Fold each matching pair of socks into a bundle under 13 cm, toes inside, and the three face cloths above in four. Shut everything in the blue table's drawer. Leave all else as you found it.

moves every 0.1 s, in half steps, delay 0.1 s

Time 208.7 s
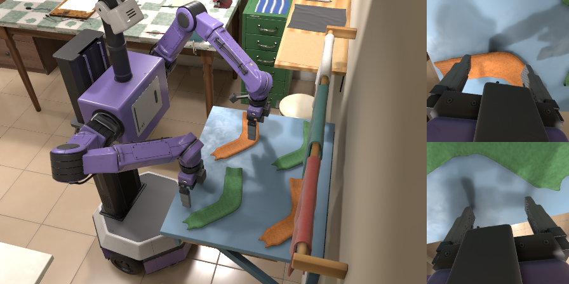C544 R476768464500600500462500407094e401692432 L534761533500600500462500408094e478670585

hold
E501490
E504466
E509432
E513400
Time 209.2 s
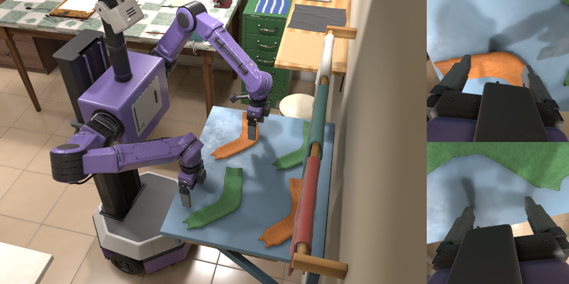C544 R476768464500600500462500407094e401692432 L534761533500600500462500408094e478670585

E515379
E516374
E514387
E511416
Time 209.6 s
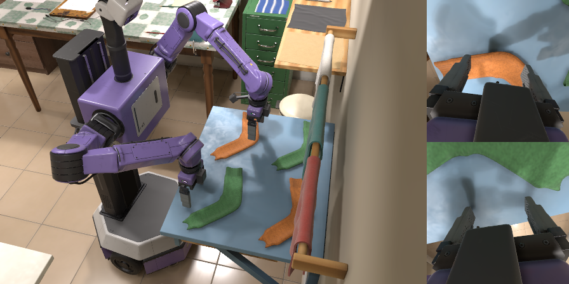C544 R476768464500600500462500407094e401692432 L534761533500600500462500408094e478670585

hold
hold
hold
hold
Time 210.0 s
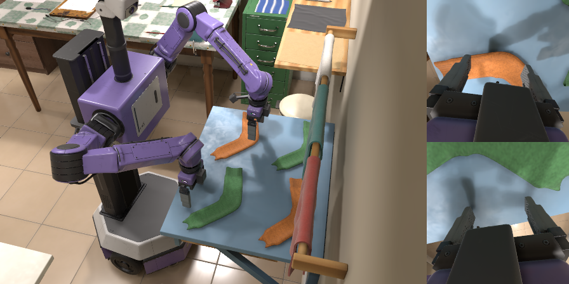C544 R476768464500600500462500407094e401692432 L534761533500600500462500408094e478670585

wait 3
E495501
E478508
E449519
E415533
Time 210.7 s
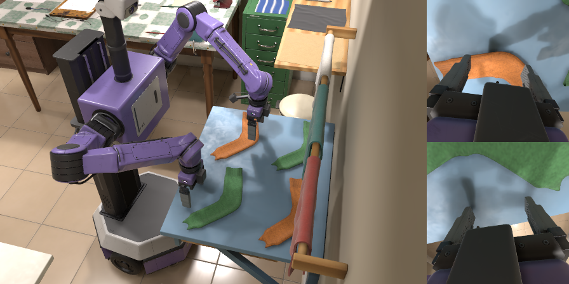C544 R476768464500600500462500407094e401692432 L534761533500600500462500408094e478670585

E384545
E361553
E350558
E350558
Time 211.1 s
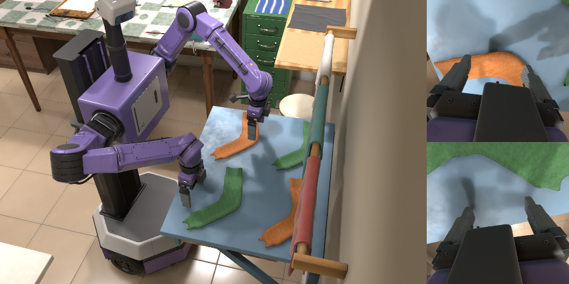C544 R476768464500600500462500407094e401692432 L534761533500600500462500408094e478670585

E362553
E385544
E417532
E452519
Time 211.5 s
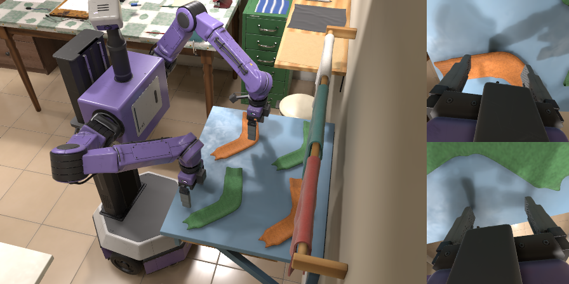C544 R476768464500600500462500407094e401692432 L534761533500600500462500408094e478670585

hold
hold
hold
hold
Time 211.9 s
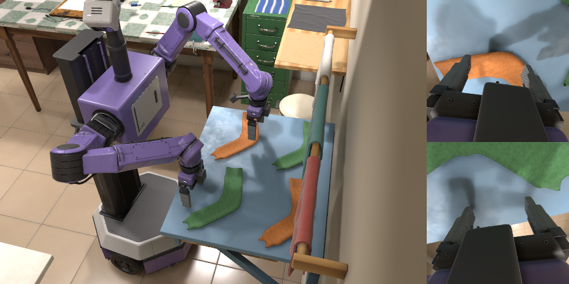C544 R476768464500600500462500407094e401692432 L534761533500600500462500408094e478670585

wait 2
E503500
E519500
E547501
E580503
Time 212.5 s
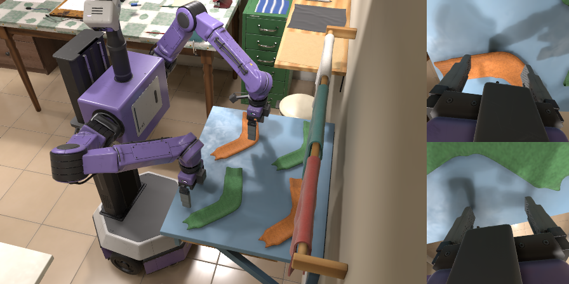C544 R476768464500600500462500407094e401692432 L534761533500600500462500408094e478670585

E611505
E635506
E650506
E655506
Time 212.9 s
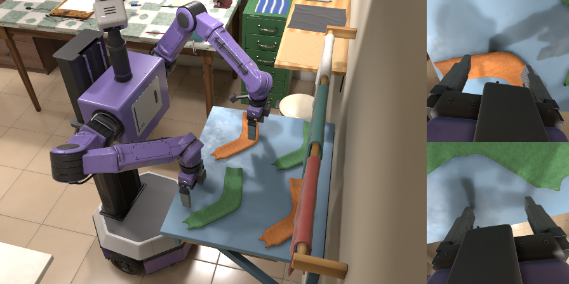C544 R476768464500600500462500407094e401692432 L534761533500600500462500408094e478670585

E649506
E631505
E604504
E570503
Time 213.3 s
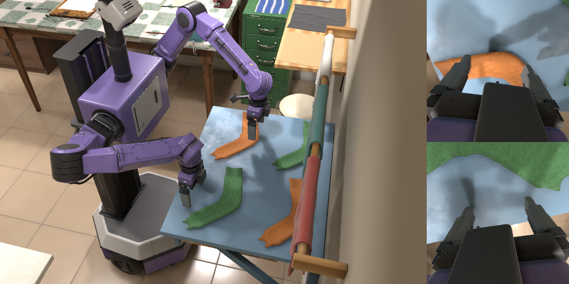C544 R476768464500600500462500407094e401692432 L534761533500600500462500408094e478670585

hold
hold
hold
hold
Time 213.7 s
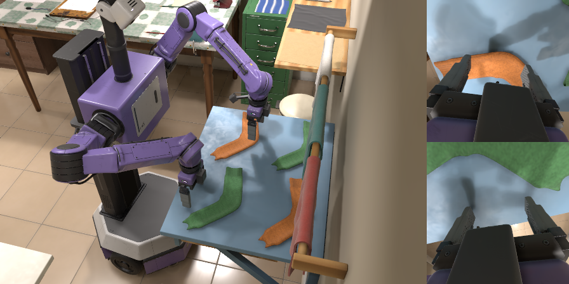C544 R476768464500600500462500407094e401692432 L534761533500600500462500408094e478670585

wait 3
R500496500 L500496500
R500488500e500488500 L500488500e500488500
R500474500e500474500 L500474500e500474500
R500458500e500458500 L500458500e500458500
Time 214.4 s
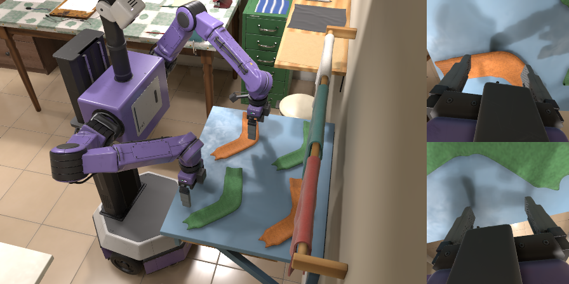C544 R476767464500600500462500407094e401692432 L534760533500600500462500408094e478670585

R498446501e498450501 L500446500e498450501
R500438500e497444503 L500438500e497446503
R500442500e498446501 L500442500e499448503
R500446500e500448500 L498446501e498448501
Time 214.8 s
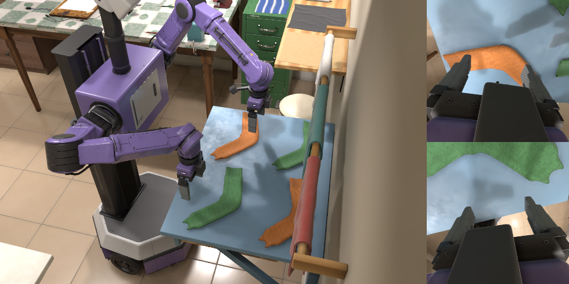C544 R476757464500600500462500407094e401683432 L534750533500600500462500408094e478661585

R500450500e500450500 L498450501e500450500
R500450500e500450500 L500450500e500450500
R500452500e500450500 L500452500e500450500
R500452500e502450499 L500452500e502450499
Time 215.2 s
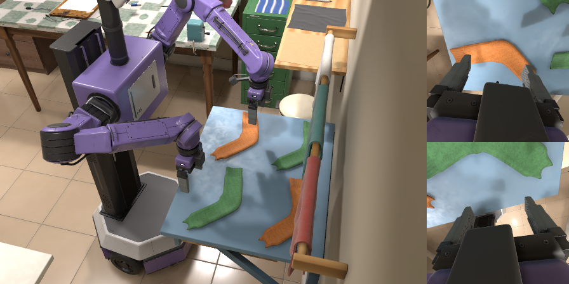C544 R476748464500600500462500407094e400674432 L534741533500600500462500408094e477652585

R500450500e500450500 L500450500e500450500
R500450500e500450500 L500450500e500450500
R500448500e500450500 L500450500e500450500
R501450502e500450500 L501450502e500450500
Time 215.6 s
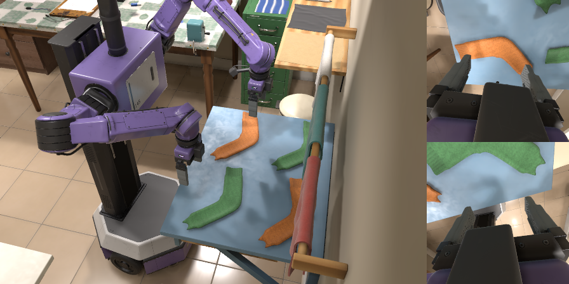C544 R476739464500600500462500407094e401665432 L534732533500600500462500408094e478643585

R501454502e502452499 L501454502e500452500
R500464500e503456497 L500464500e503454497
R500478500e503470497 L500478500e503468497
L500492500
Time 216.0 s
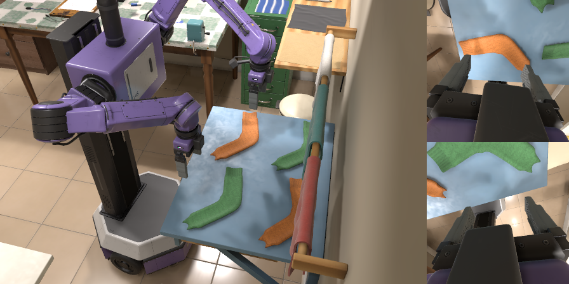C544 R476731464500600500462500407094e401656432 L534724533500600500462500408094e478634585

hold
hold
hold
hold
B500500498
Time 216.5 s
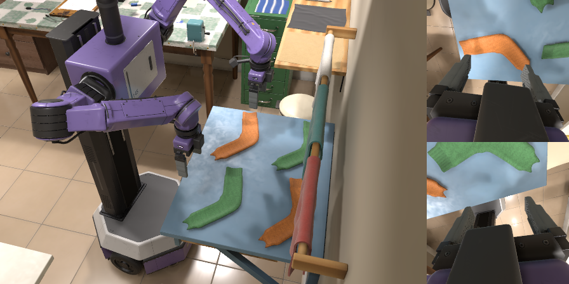C544 R476730464500600500462500407094e401655432 L534724533500600500462500408094e478632584

B500500491
B500500481
B500500471
R497500497 L497498497 B500500462
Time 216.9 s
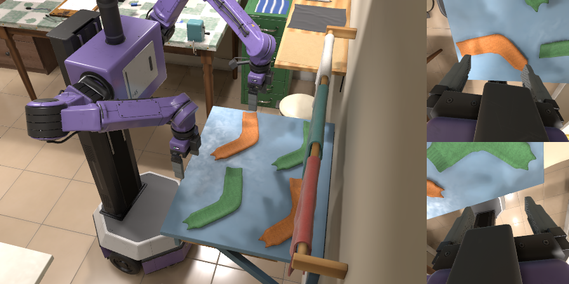C544 R473730462500600500459500409094e398655432 L533724528500600500459500409094e479632583

B500500454
B500500446
L499500498 B500500440
B500500433
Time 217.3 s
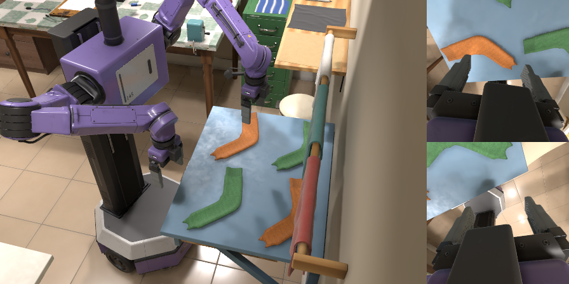C544 R458730452500600500446500416094e381655434 L527724510500600500446500416094e481632573

R497500499 B500500428
B500500423
B500500420
B500500418
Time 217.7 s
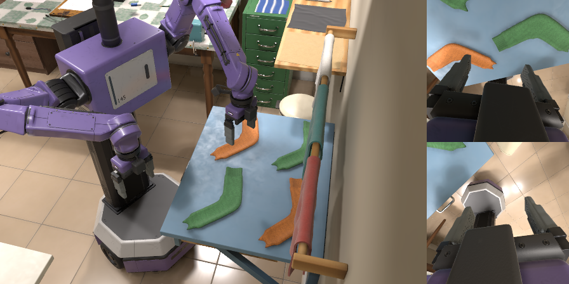C544 R434731443500600500429500429094e356655441 L514724484500600500429500429094e483633556

B500500417
L500498500 B500500417
B500500418
B500500420
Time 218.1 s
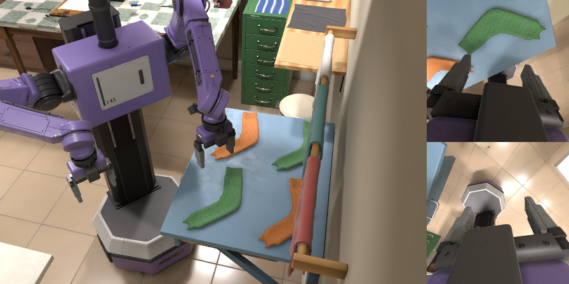C544 R405731439500600500414500449094e329655456 L493724460500600500414500449094e480633537

B500500422
B500500427
B500500432
B500500439
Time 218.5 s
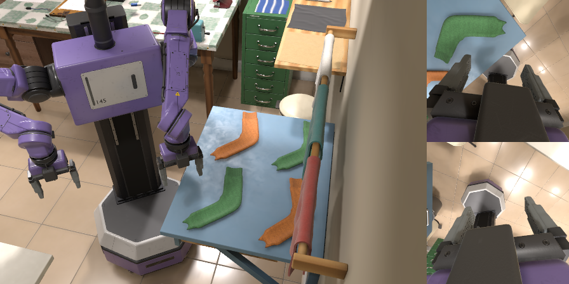C544 R378731442500600500405500469094e307655476 L468723442500600500405500469094e473633520

R502498501 B500500445
B500500453
L502500502 B500500462
R502500500 B500500471
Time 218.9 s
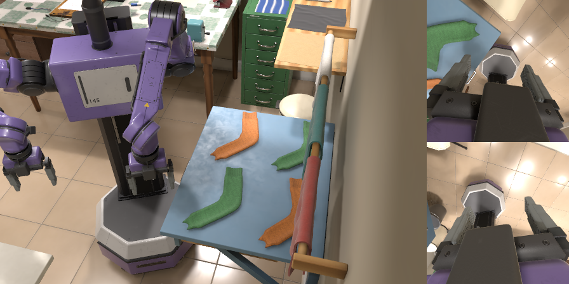C544 R361730447500600500401500484094e295655493 L450723434500600500401500484094e466633509

L504500501 B500500480
B500500489
R504500498 L504500500 B504500497
B516500500
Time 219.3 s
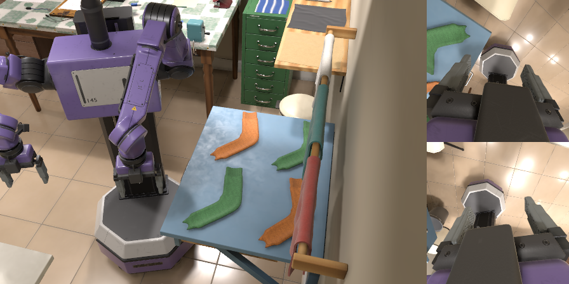C544 R355730450500600500401500489094e291655500 L443723431500600500401500489094e462632505

R502500496 B531500501
B545500501
B553500501
B554500501
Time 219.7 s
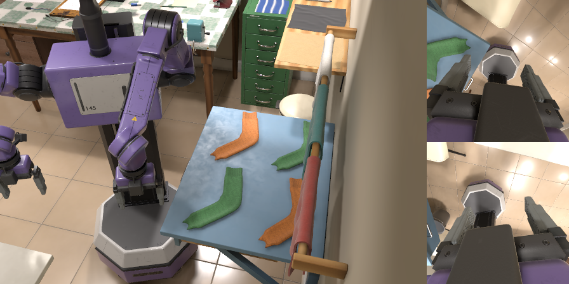C544 R357730435500600500401500489094e293655488 L445723418500600500401500489094e464632494

B549500500
B538500500
B523500500
B508500502
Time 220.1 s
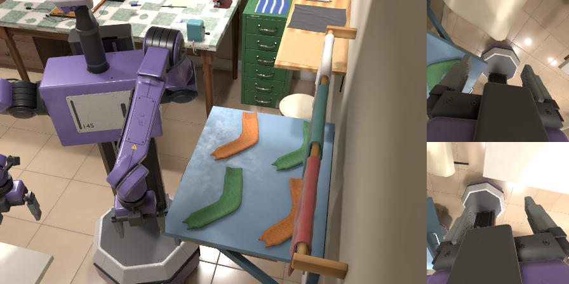C544 R359731415500600501401500489094e295655468 L448724398500600501401500489094e466632473

B500500507
B498500515
B499500525
B500500534
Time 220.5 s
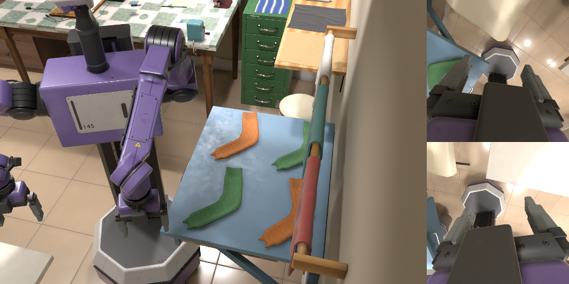C544 R362730415500600500401500486094e297655464 L451723400500600500401500486094e467632473

R505502497 L505502497 B501500541
B500500548
B500500556
B500500562
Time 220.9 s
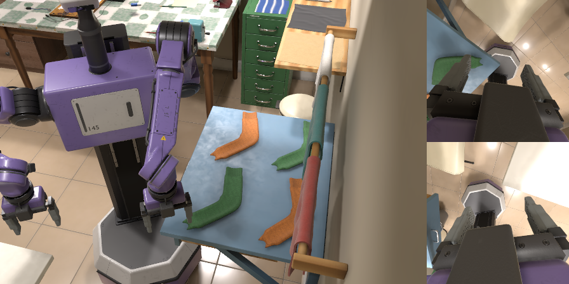C544 R377731409500600500404500474094e305654451 L467724406500600500403500474094e473632480

L502500501 B500500568
B500500572
B500500577
R502498501 L501500503 B500500580
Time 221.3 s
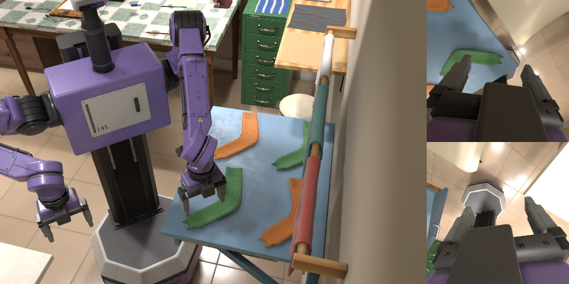C544 R401731405500600500411500455094e321654432 L490723420500600500411500455094e480632494

B500500583
B500500584
B500500584
B500500584
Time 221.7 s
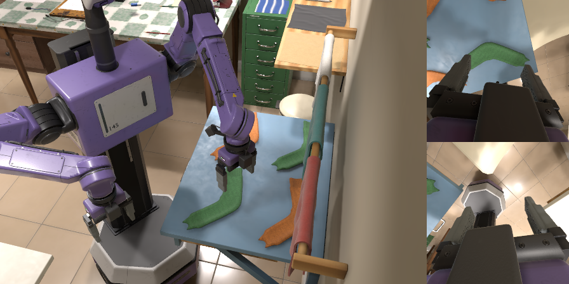C544 R430730408500600500425500434094e346654414 L513724444500600500425500434094e486632512

B500500583
B500500581
B500500577
B500500573
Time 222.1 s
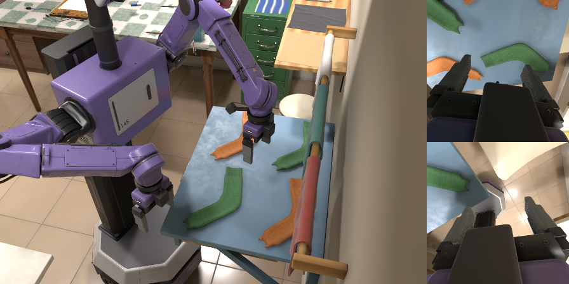C544 R458730417500600500443500418094e374654403 L529724472500600500443500418094e486632532

B500500569
B500500563
B500500556
B500500549
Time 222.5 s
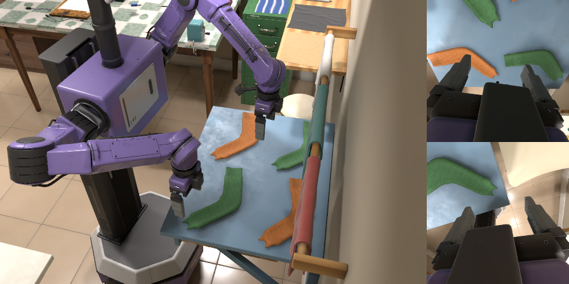C544 R478730429500600500460500408094e400654398 L537724497500600500460500408094e483632548

R497500499 L499500498 B500500542
B500500534
B500500526
R499500498 L499498498 B500500517
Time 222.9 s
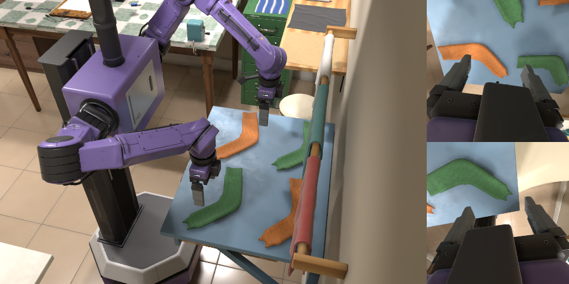C544 R488730438500600500471500404094e416654398 L539724512500600500471500404094e479632557

R498500499 L499498496 B500500509
hold
hold
hold
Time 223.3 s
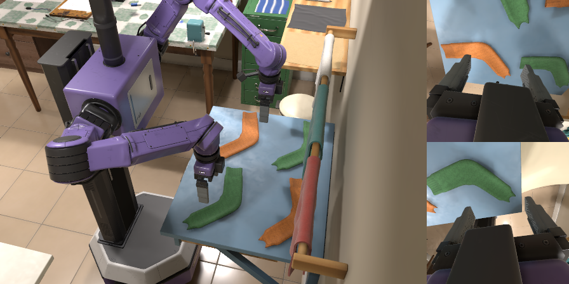C544 R490730439500600500473500404094e420654399 L539723515500600500473500404094e478632559

R500500500
hold
hold
R513506494499506498496 L504512486499498496496
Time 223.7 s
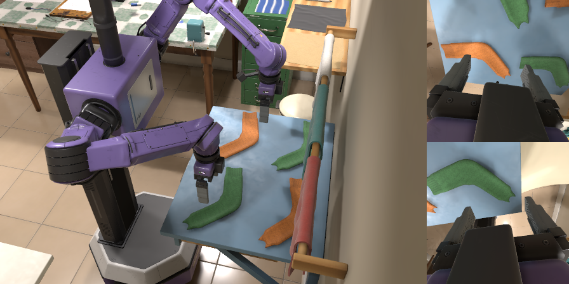C544 R490730439500600500473500404094e420654399 L539723515500600500473500404094e478632559

R528514488499512498491 L511524474497496490491
R543522482499518496500 L518536462496494487500
R550526480499520496495 L521542455495492483495
R554528479498522494500 L521546450495492481500
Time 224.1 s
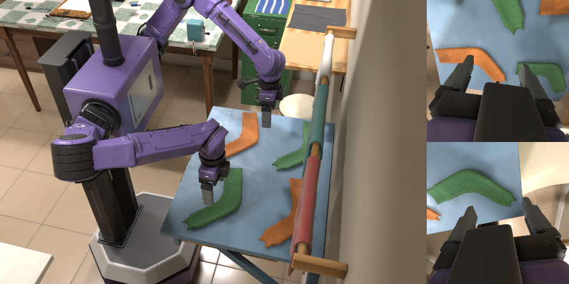C544 R495733437501600500466500406080e423654399 L541728510506600499476500403080e478634556

R556528478498524492495e543504511 L523546448497492480495e511524466
R558530476496526493500e544508510 L523548448497492480500e522530473
R560532477496526495495 L524548445495492483495e529534477
R559532479497524497500 L525548447496492485500e531540477
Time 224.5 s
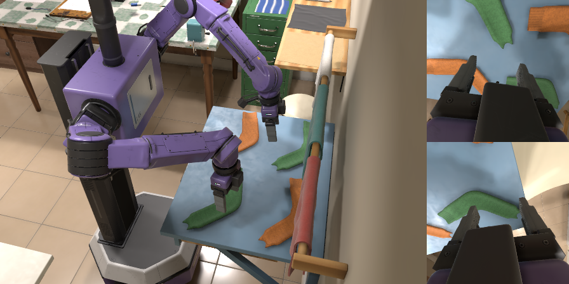C544 R505738433504600497452500412070e430654402 L545736500517598497481501402070e480638549

R557532480499524496496 L527544449497492488496e533544478
R553532481499522496500 L526542451498492492500e536548480
R553534483499522496496 L526540453498492494496e536552480
R553536483499522496500 L528542453499492496500e538560481
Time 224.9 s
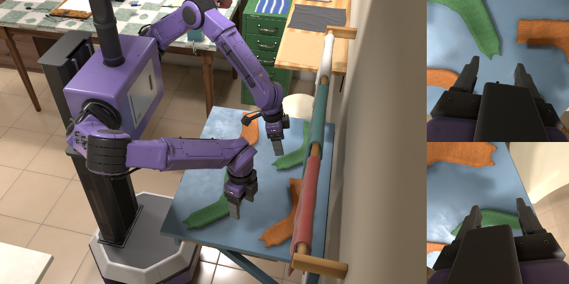C544 R515744429505600496440500420062e439656405 L550744491523597497486500401062e486646545

R554538485499524498496 L530542452499492496496e539566483
R554540485499524498500 L532542452499492496500e539572485
R552540485498522499497 L533540453499492496497e532576481
R550540486498522499500 L533538455499492496500e526580476
